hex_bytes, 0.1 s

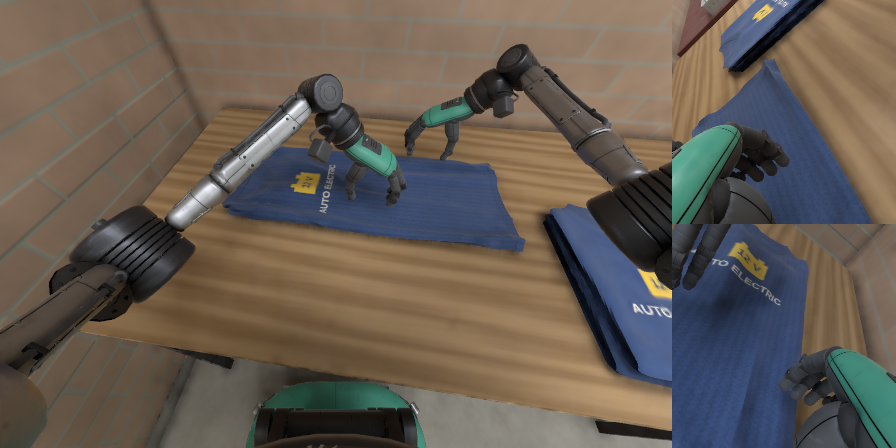R 227 376 505, 0 100 -1, -94 0 34, 65, tips 15 7 124, 21 87 125, 4 86 125, -13 88 122, -28 89 109. L 74 374 352, -1 100 1, -99 -1 15, 64, tips 15 -7 124, 21 -87 125, 4 -86 125, -13 -87 121, -28 -89 109. Base. Head 0 42. Camera 448, 0 80 60, 100 0 0

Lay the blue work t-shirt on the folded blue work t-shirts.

80080080080080080052480080080080080080080080080080080080080080080080078C7FF7FE80083B535800800800800800800800800800800800800800800800800800839800800
